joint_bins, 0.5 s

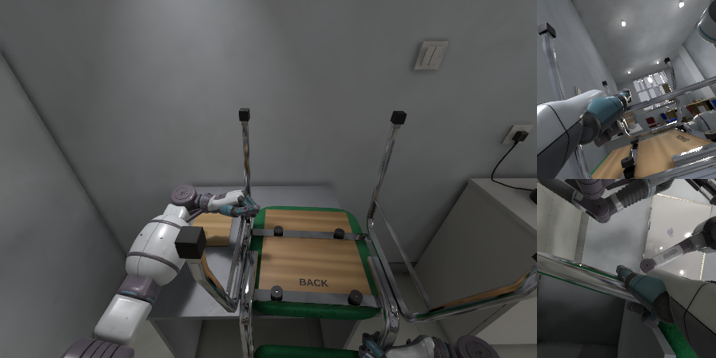R joints 13 16 19 100 101 -90 -157, 499 -258 672, 73 59 -35, -55 80 22, 0, tips 85 118 97, 31 56 95, 7 51 74. L joints 60 16 -15 74 112 -89 -66, 717 28 880, -25 -78 -57, -8 61 -79, 0, tips 71 -123 96, 33 -59 74, 7 -58 73. Torso joints 428. Base. Head 0 35. Camera 228 -1 1397, 81 0 -58, 0 -100 0

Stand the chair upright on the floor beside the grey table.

129 129 128 126 128 128 128 0 128 128 128 129 126 126 128 128 125 128 128 128 128 127 129 128 0 128 128 128 127 129 127 128 129 125 128 128 128 128 128 128
